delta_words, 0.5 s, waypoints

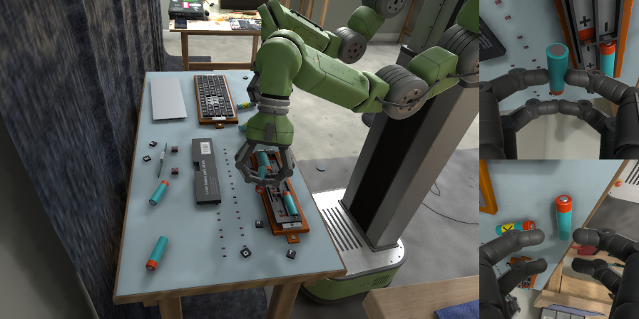R 120 475 838, 4 89 -45, 89 17 42, 27, tips 18 -21 131, 18 21 130, -18 21 131, -18 -22 131. L 76 451 471, -6 92 -38, 99 0 -15, 12, tips 19 11 131, 18 -17 130, -18 -6 129, -18 6 129. Base. Camera 522, 4 63 77, 100 -7 0

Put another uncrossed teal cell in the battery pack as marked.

R right 0 open 1t500500500i500500500m500500500r500500500 L right 28 down 16 away 33 tipaway 1 ccw 18 close 12t500492494i500514492m500511493r500489493
